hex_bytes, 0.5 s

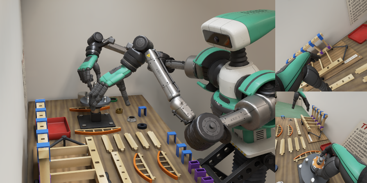R -172 514 1650, 28 94 -20, -52 -3 -85, 26, tips 15 18 124, 15 75 125, 7 44 74, -9 40 66, -22 39 59. L -81 446 1238, 0 100 0, 97 0 25, 96, tips 15 12 123, 21 -106 124, 4 -106 125, -13 -107 122, -28 -104 102. Base. Camera 1541, 1 31 95, 100 -2 0

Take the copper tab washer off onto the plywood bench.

8008008008008008008608057638018028A97FD800800800800800800800800800800800800800800800000800800800800800800800800800800800800800800800800800800
